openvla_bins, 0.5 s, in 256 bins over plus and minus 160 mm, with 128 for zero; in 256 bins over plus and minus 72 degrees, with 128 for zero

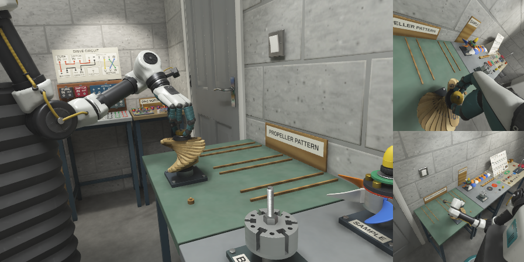R -45 -2 781, 7 97 23, 78 9 -62, 27, tips 13 26 124, 24 66 125, 6 69 126, -10 42 57, -22 41 51. Base. Camera 322, -7 -97 -22

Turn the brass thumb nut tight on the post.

128 128 128 126 98 121 83 125 117 130 129 136 130 128 137 130 128 128 128 128 128 128 128 128 128
